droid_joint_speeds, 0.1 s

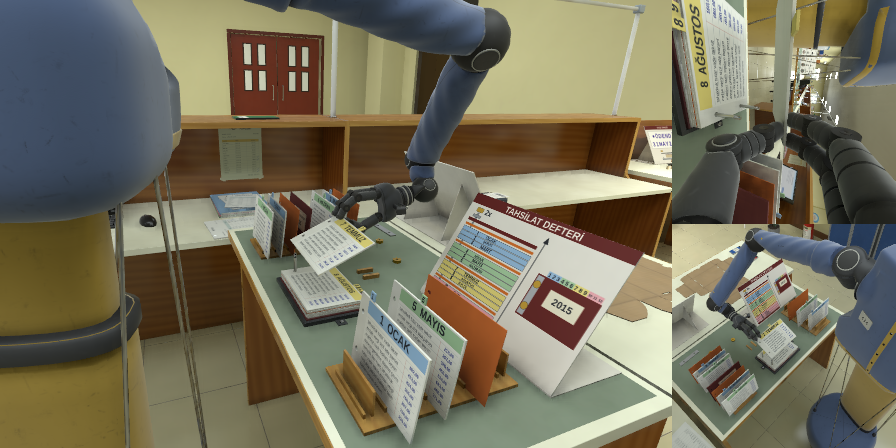R joints 55 76 -99 80 -81 72 -37, 394 -536 982, -26 94 -22, -7 21 98, 0, tips 0 -10 176, 15 10 177, -15 10 178. Torso joints 923. Base. Camera -664 -378 1333, 94 -12 -33, -12 -99 3

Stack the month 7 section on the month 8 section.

[0.52, -0.33, -1.05, -0.26, -0.02, 0.56, -0.49, 1.00, 0.000, 0.000, 0.000, 0.000, 0.000, 0.000, 0.000, 0.000, 0.000, 0.001, 0.000, 0.000, 0.00]
